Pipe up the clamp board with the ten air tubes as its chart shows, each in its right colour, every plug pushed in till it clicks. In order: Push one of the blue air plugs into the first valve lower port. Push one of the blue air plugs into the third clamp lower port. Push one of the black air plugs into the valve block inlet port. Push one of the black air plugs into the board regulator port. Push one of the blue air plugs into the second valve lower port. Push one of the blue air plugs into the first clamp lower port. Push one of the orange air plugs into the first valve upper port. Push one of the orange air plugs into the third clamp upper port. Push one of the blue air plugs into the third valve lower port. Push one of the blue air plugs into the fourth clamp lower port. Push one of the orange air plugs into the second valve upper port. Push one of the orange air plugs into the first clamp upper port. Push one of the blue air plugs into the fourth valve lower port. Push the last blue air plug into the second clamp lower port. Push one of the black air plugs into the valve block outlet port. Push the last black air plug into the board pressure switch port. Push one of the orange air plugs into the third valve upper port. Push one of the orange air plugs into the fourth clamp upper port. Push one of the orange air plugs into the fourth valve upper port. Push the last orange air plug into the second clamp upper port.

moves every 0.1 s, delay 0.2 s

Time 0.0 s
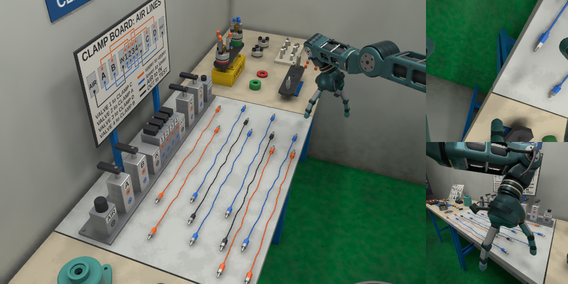C540 R602711551500600500411500546148t500416653i573542653m427542653e617636503

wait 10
R500497500
R500491500e500491500
R500482500e500482500
R500476499e500474501
R500472499e499467502
R500474499e499470501
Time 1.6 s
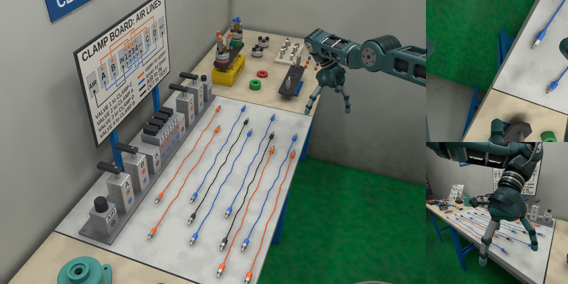C540 R602706552500600500411500546148t500416653i573542653m427542653e617632503

R500476500e500475500
R501480500e501483499
R500485500e501491498
R500493499e501497498
hold
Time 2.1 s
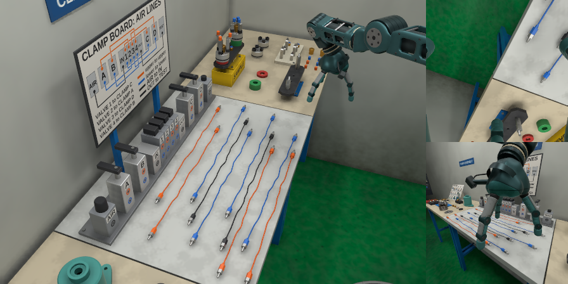C540 R602693551500600500411500546148t500416653i573542653m427542653e617618504

hold
hold
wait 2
R500500500
R498501501501500501500
R494504501501500502500
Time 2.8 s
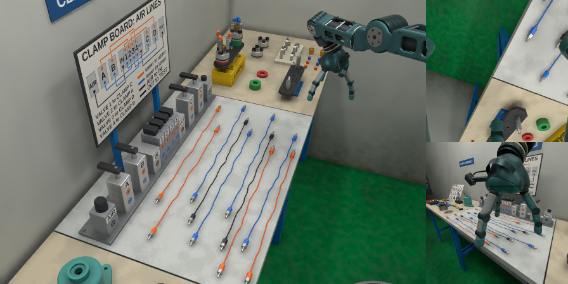C540 R602692551500600500411500546148t500416653i573542653m427542653e617617503

R491506501501500503500e501510496
R489508501502500504500e501515495
R486509501503500506500e500518495
R483509500503499507500e500518493
R481511499503499508500e500521491
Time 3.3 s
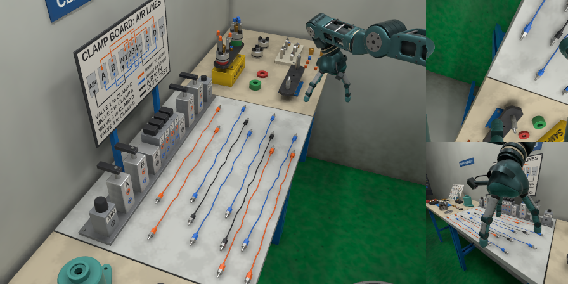C540 R599695552496600502411495546148t500416653i573542653m427542653e617622502

R479512498504499509500e501525490
R478512497505499510500
R477511495505499511500
R476510493504499512500
R475508490505498513500
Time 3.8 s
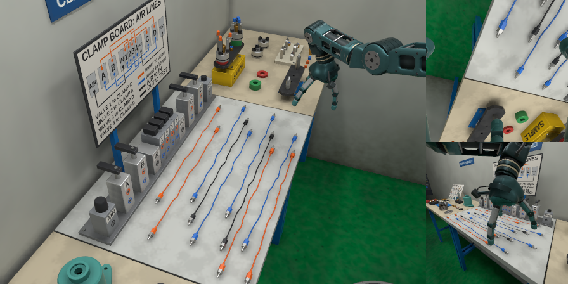C540 R588700551481598509413479544148t500416653i573542653m427542653e617633497

R476506487505497513500
R477505483505497514500
R478503480505497514500
R480503475504496514500
R483502471504494514500
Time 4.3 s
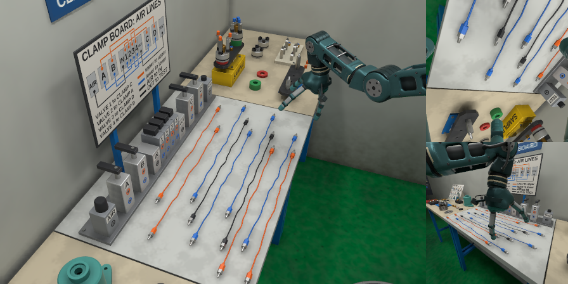C540 R575704546459590516419456538148t500416653i573542653m427542653e620650488

R486501466504494514500
R489499462504493514500
R491496460503493513500
R494493459503493513500
R497491457503493513500
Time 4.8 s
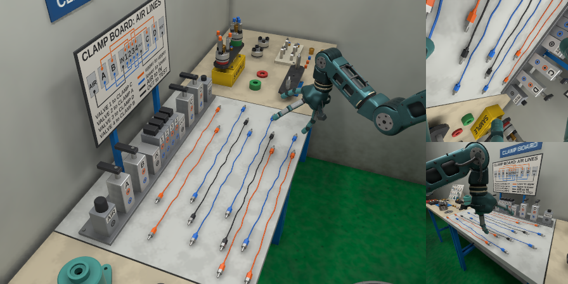C540 R565705529436575517430434526148t500416653i573542653m427542653e627667472

R500490455503492512500
R503490453503491511500
R507491452502491509500
R510493452502491508500
R511493453501490507500
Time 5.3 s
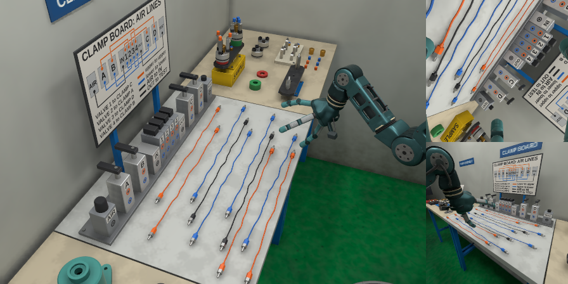C540 R564699506420558512443419513148t500416653i573542653m427542653e638678454

R512493455501490507500
R512493459501492506500
R512493464501493505500
R511492470501494504500
R509493476501495503500
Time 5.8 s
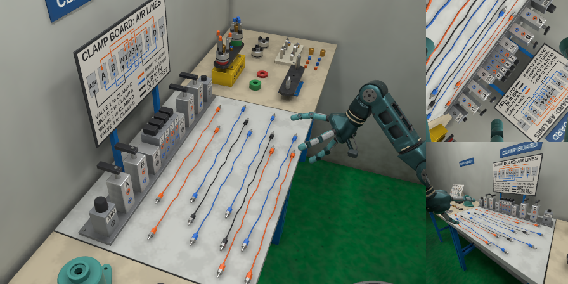C540 R570695481412547500453412502148t500416653i573542653m427542653e650684438

R507495481500496503500
R505497487500497502500
R502498494500498501500
R501499498
R500500500
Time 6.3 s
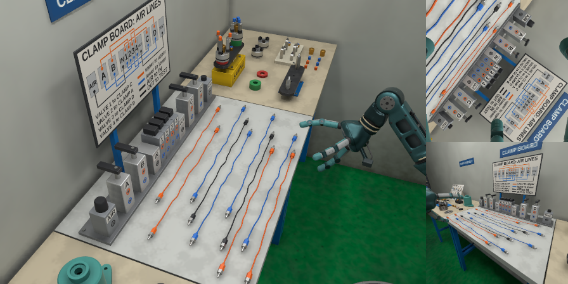C540 R574692469410542493458409497148t500416653i573542653m427542653e657684430

hold
hold
B501500500
B506500501
B516500502
B528500503
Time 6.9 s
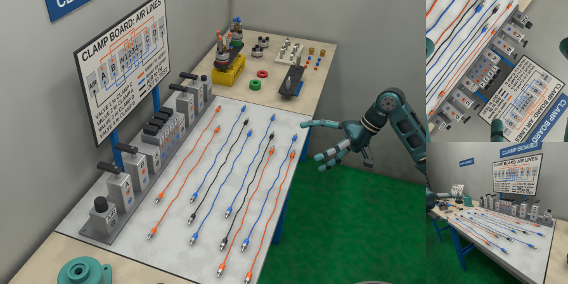C540 R574692468410542492458409497148t500416653i573542653m427542653e657684430

B539500504
B548500505
B555500506
B561500507
B566501508
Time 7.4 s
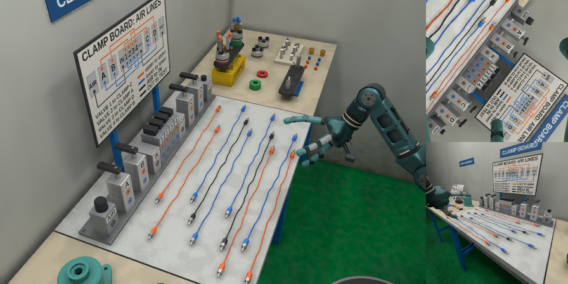C540 R560691474410542491458409496148t500416653i573542653m427542653e643684437

B568501508
B568501507
B567500506
B564500506
B558500506
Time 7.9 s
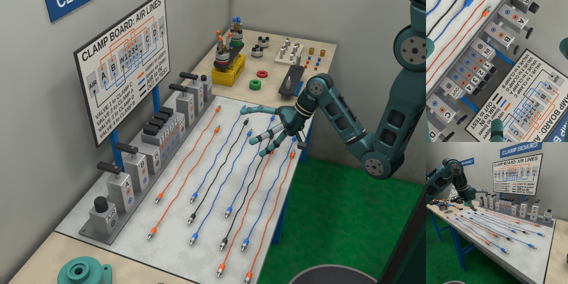C540 R527692487410542489458409495148t500416653i573542653m427542653e612684452

B551500506
B543500505
B533500504
B522500503
B511500501
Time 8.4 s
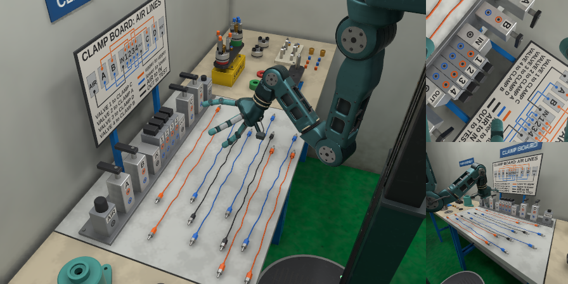C540 R499692497410542487458409494148t500416653i573542653m427542653e585684464

hold
hold
hold
hold
hold
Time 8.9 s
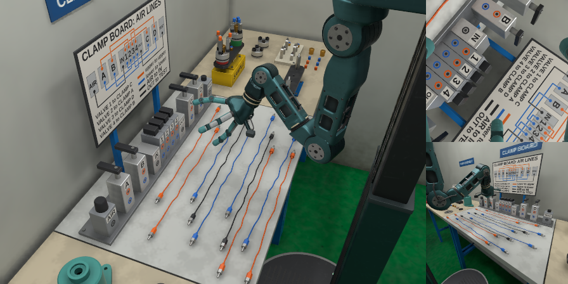C540 R494691499410542486458409494148t500416653i573542653m427542653e579684466

hold
hold
hold
R500500498501497500500t500504500i497498500m503498500
R498502497503494499500t500509500i492495500m508495500
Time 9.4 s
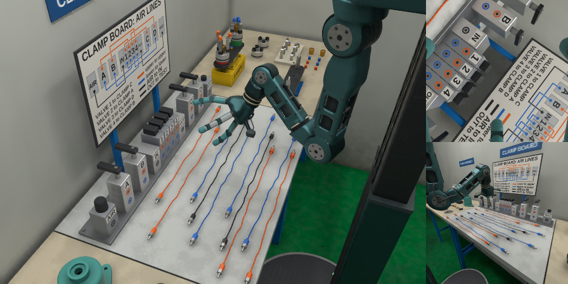C540 R494692499410542487458409494148t500416653i573542653m427542653e579684466

R497506495504491498500t500512500i490494500m510494500
R496510493505489497500t500510500i491495500m509495500
R496512492505488497500t500507500i491495500m509495500
R496513491505488496500t500505500i491495500m509495500
R497514490505488495500t500505500i491495500m509495500
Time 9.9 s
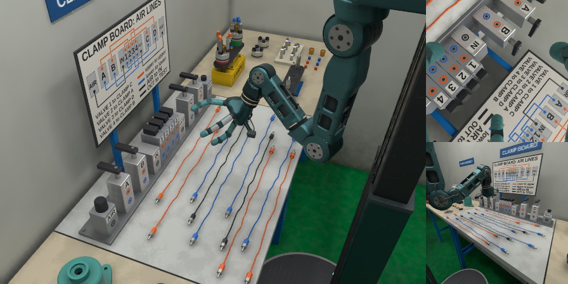C540 R493694497414545478457411484128t500428653i562536653m438536653e578684467

R496515489504489495500t500506500i491495500m509495500
R496515489504489494500t500507500i490494500m510494500
R496516489504489494500t500508500i490494500m510494500
R496516489504489494500t500508500i490494500m510494500
R496516488504489494500t500508500i490494496m510494496
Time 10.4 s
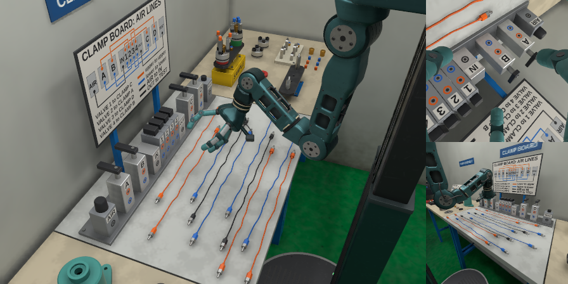C540 R491702491424555465455417467101t500437653i549528653m451528653e575684469

R496516488504489494500t500508500i490494491m510494491
R496516488504489494500t500508499i490494487m510494487
R495517489503489494500t500510497i490494487m510494487
R495517489503489494500t500512492i490494492m510494492
R496517489504489494500t500511490i490494496m510495496
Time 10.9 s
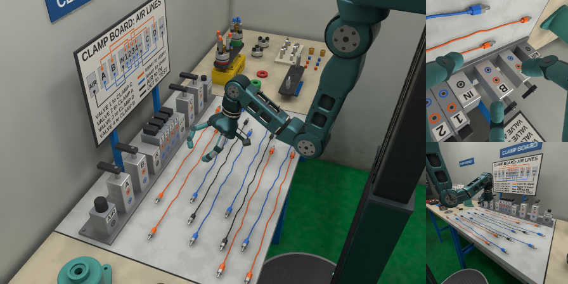C540 R490711484439565455455425452067t500450653i533519645m467519645e570684471

R496517489504488494500t500513487i495497499m506497499
R496518490504488494500t500511491i495497500m505497500
R495518490504489495500t500509495
R496517490504489495500t500506498i498499500
R496517491504488495500t500505500
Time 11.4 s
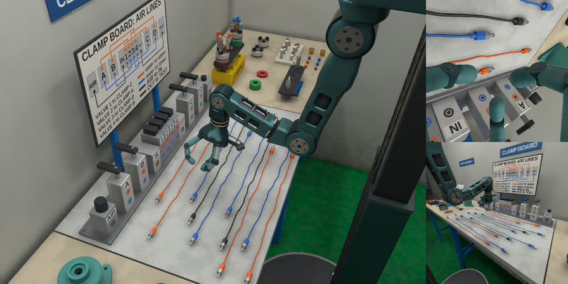C540 R488721478457574448459433438037t500469638i521512637m479512637e564683472

R496516493503488495500t500499501m501500499
R497516494503489496500t500503500
R498515496503491497500
R499513497502494499500m499500500
R500508499
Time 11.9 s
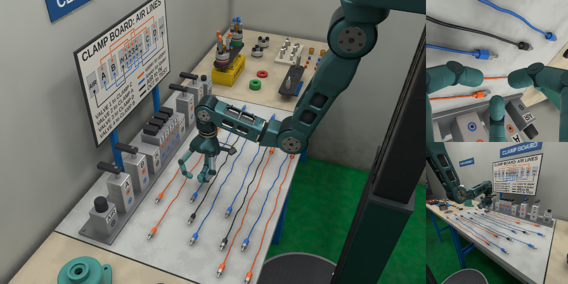C540 R486730474475580446468440426030t500474637i519511637m481511636e557681473

hold
hold
hold
Rt500507505
Rt500507507
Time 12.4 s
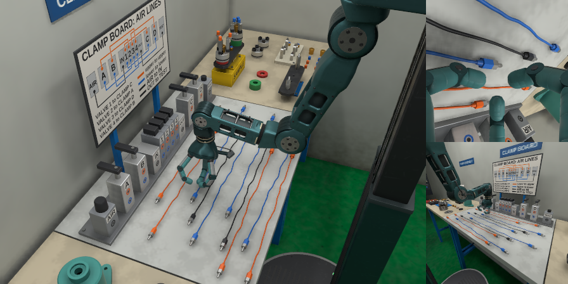C540 R486734473479581446471442424028t500477637i519511637m481511636e556681473

Rt500512502
Rt500519490
Rt500519490
Rt500518488
Rt500516487
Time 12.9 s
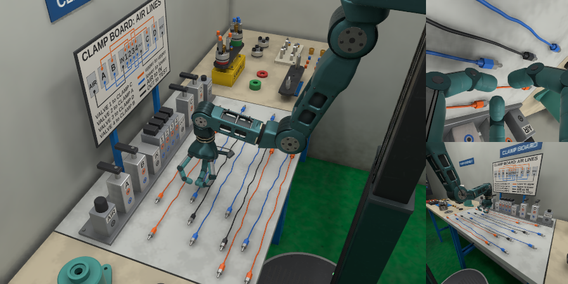C540 R486734473479581446471442424016t500495636i519511637m481511636e556681473

Rt500515486
Rt500514486
Rt500512487
Rt500511487
Rt500508491
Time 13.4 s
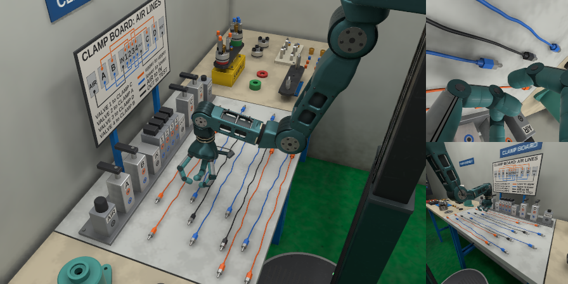C540 R486734473479581446471442424026t500520616i519511637m481511636e556681473

R499503500
R498516500501501499500t500502499
R498529499
R499529499t500500501
R499521500
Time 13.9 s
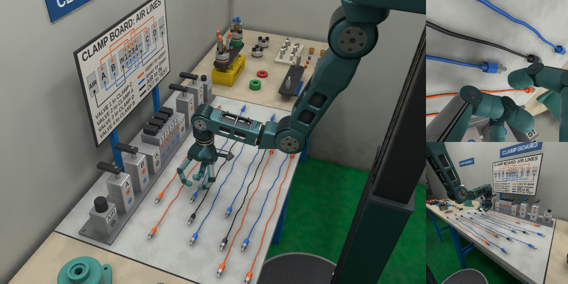C540 R486738473479582447470443424033t500530606i519511637m481511636e556681473

R500511501
R500505500
R500502500t500500499
R500501500
hold
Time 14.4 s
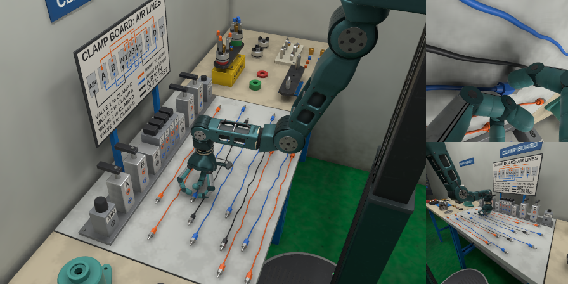C540 R485746473479582447470443424033t500529607i519511637m481511636e555680473

hold
Rt500500501i494496502m506496502
Ri491495498m508495498
Ri489494492m511494492
Ri489494491m511494491
Ri489494491m511494491
Rt500500498i489494491m511494491
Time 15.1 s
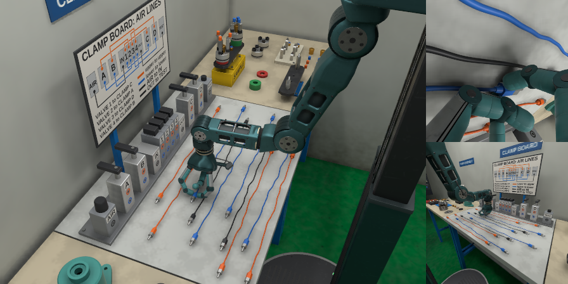C540 R486746473479582447470443424025t500530607i514508636m486508636e555680473

Rt500500497
hold
hold
R499493501500503500500t500500501
R498486502501506500500
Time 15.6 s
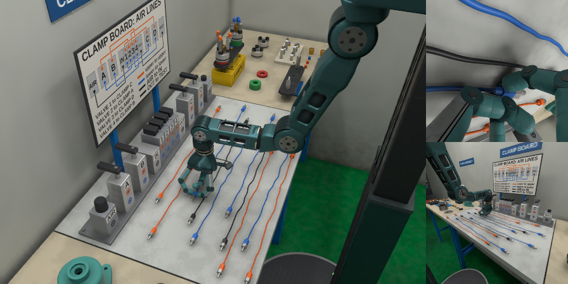C540 R485746473479582447470443424024t500529604i514508635m486508634e555680473

R498484505501511500500
R497486508501516500500
R496488510501519499500
R495489512501520499500
R494491513500520499500
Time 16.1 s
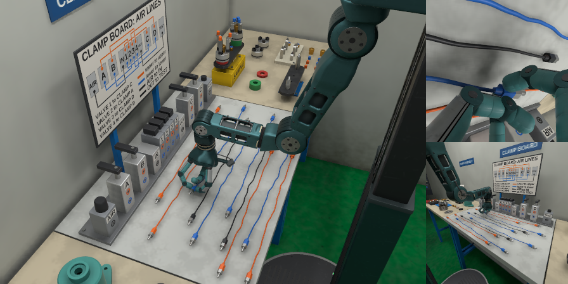C540 R484740475471583452458444428024t500529605i514508635m486508634e557681472

R493492514500520499500
R492493515500519498500
R492493516500519498500
R492494516500519498500
R492495516501520499500
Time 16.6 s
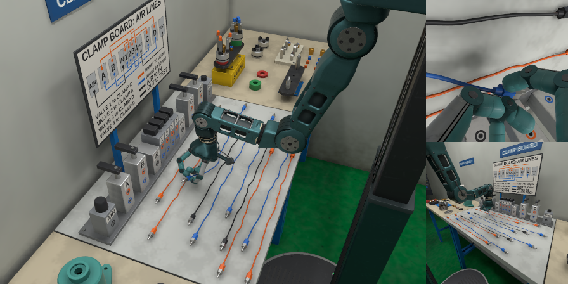C540 R481736483458584466434446448024t500530605i514508635m486508634e556681473

R492495516501520499500
R492496516500519498500
R491496516500519498500
R491497516500519498500
R492498515500520498500
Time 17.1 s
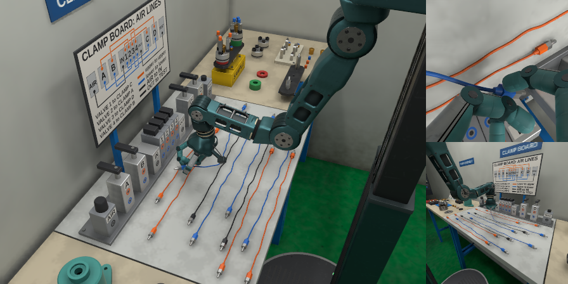C540 R476733492451586483418448475024t500529605i514508635m486508634e552679475

R492499515500520498500
R492500513500519498500
R492501512500519498500
R493502511500519497500
R493503509500519497500
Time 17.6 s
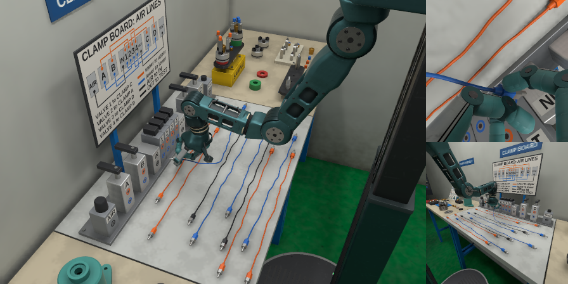C540 R472732500451587501413451505024t500530605i514508635m486508634e546677478

R495504507500516497500
R497505504500512497500
R497506502500506497500
R497507502499502498500
hold
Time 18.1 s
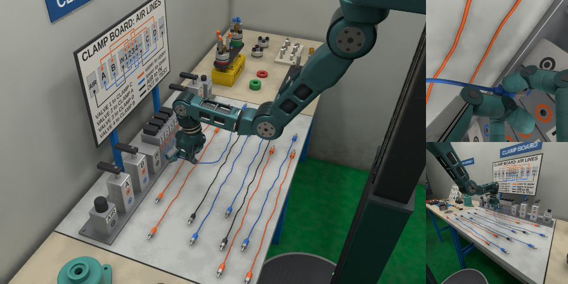C540 R469734505459590515416456532024t500529605i514508635m486508634e540673480

R500502501
hold
hold
R498500500500501497500
R496501500499502495500
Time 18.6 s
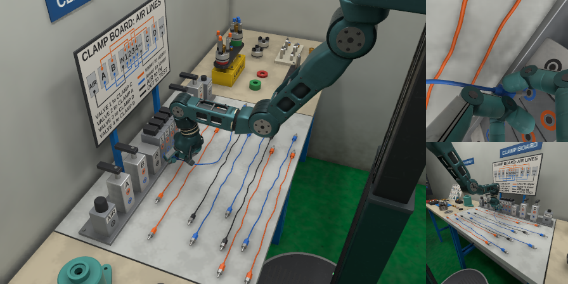C540 R468736506461591515416458534024t500530605i514508635m486508634e538672481

R494500501499502496500
R494500502
R493499503
R494500503
R492499503
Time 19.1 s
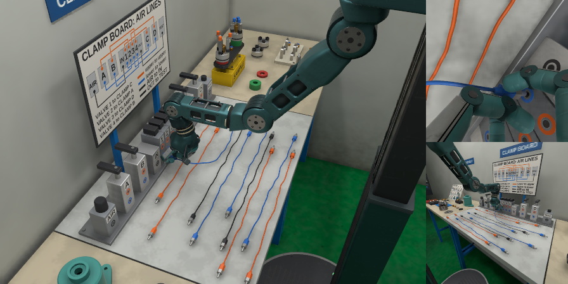C540 R466737506466593515415462536024t500529605i514508635m486508634e533669482

R491499504
R489499504
R488499505
R487498505
R486497506
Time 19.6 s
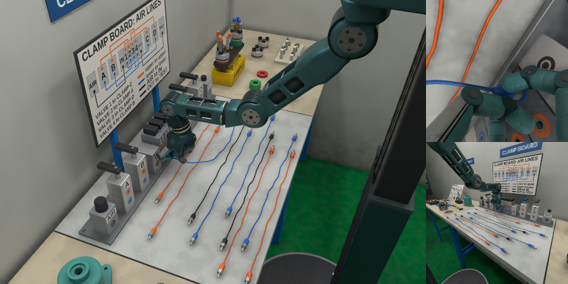C540 R464737507466593515414463536024t500530605i514508634m486508634e529665484

R488498505t500500501
R490498504
R494498502
R499498500t500499498
R502499499t500499497
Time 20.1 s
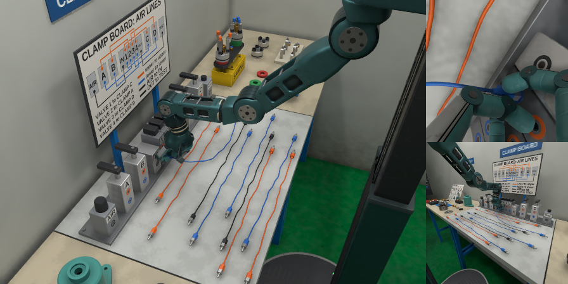C540 R462737508467593515414464536024t500529606i513508633m486508634e526663485

R503499499
R504499499
R503499499
hold
hold
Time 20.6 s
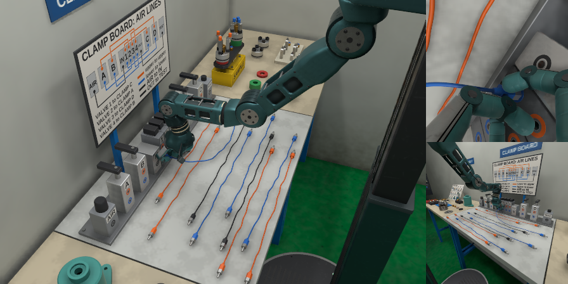C540 R462737508465593515415462536024t500529603i513508634m486508634e529666484

R503497498t500500501i495497496m506497496
R505494498501500501500t500500501i499500500m501500500
R508490500502502503500t500499500i501500500m499500500
R511487503503506505500t500498500i501501499m499501499
R515486511504512506500t500497501i500500498m498501499
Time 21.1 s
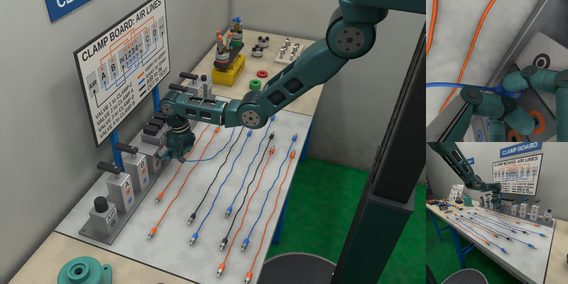C540 R463736508465592516415461536025t500528604i515509636m485508635e530666483

R520490519504515506500t500483516i505503501m494504501
R523493527504517505500t500469524i511506502m489506502
R526495532503518504500t500466524
R529496536503519504500t500471516i505503501m495503501
R531497539503518504500t500480509i500500501m500500501
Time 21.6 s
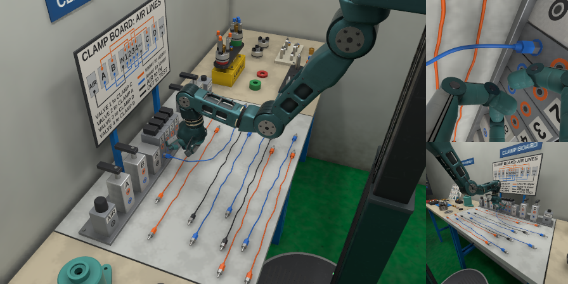C540 R473730517462587531430451552021t500506622i521512636m478513636e542674482

R533497541503518503500t500487505i497498500m502499500
R533498543502518502500t500493503i496498500m504498500
R533499543502517501500i496498500m504498500
R532499543502516501500m504498500
R532499543502516501500i498499500
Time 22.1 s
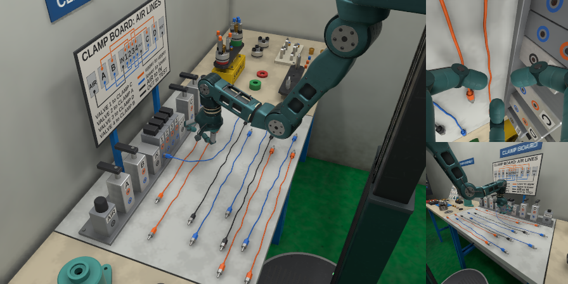C540 R490728539470584546454445570032t500479636i522512637m477513636e551677485

R532499543502517501500t500499500
R533500542502517501500
R533501543502517501500
R532501543502517501500
R531501543502518501500
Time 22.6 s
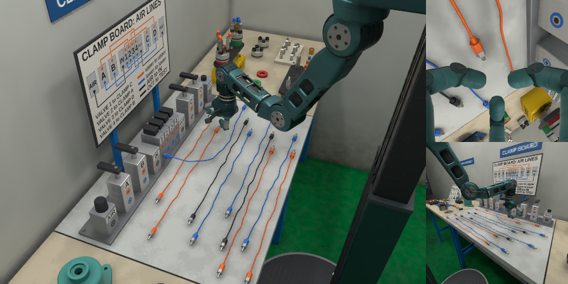C540 R508728562484582556477442578028t500478636i519511637m480511636e556676493

R530501542503518501500
R530502540503518500500
R527502535502519500500
R522503529502518500500
R516504521501515499500
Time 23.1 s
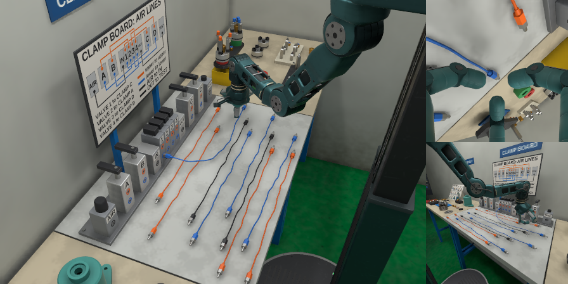C540 R525729584502579561504439579028t500477636i519511637m480511636e557672504

R511505513501510498500
R506503506501505498500
R502501501500502499500
hold
hold
